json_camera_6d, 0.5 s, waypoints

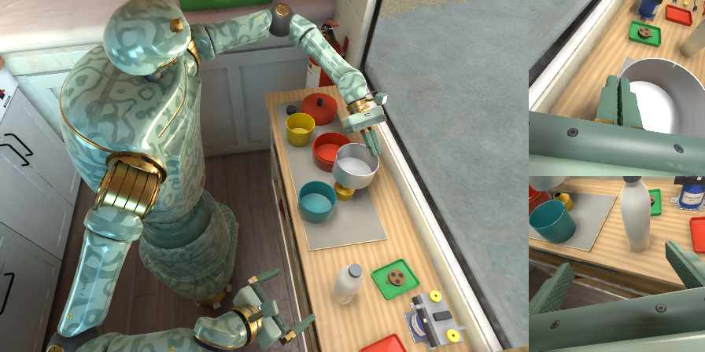R 59 262 690, 71 -12 70, 58 66 -48, 110. L 323 -72 920, 34 94 0, -92 33 -20, 3. Base. Camera 901, -3 -57 -82
{"right": {"position": [0.059, 0.262, 0.690], "rotation": [0.402, -0.744, -0.533, 0.583, 0.657, -0.478], "gripper": 0.110}, "left": {"position": [0.323, -0.072, 0.920], "rotation": [0.191, -0.065, -0.979, -0.921, 0.334, -0.202], "gripper": 0.003}, "base": [0.000, 0.000, 0.000]}

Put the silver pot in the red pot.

{"right": {"position": [0.059, 0.262, 0.690], "rotation": [0.403, -0.744, -0.533, 0.582, 0.657, -0.478], "gripper": 0.110}, "left": {"position": [0.286, -0.177, 1.011], "rotation": [0.191, -0.066, -0.979, -0.923, 0.328, -0.202], "gripper": 0.000}, "base": [0.000, 0.000, 0.000]}
